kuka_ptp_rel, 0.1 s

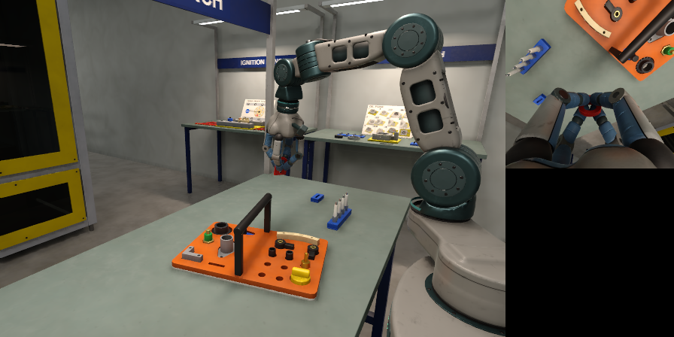R joints 62 -59 13 94 14 64 -25, 549 -211 196, 14 -11 -98, 98 17 12, 8, tips 0 -13 156, 13 0 157, 0 14 156, -14 0 156. Torso joints 592. Base. Camera 131 551 413, 55 -80 -26, -82 -57 1

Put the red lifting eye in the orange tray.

PTP_REL {A1 -2.20, A2 -1.35, A3 -0.78, A4 1.03, A5 0.26, A6 0.08, A7 6.74}
GRIP(0.0)
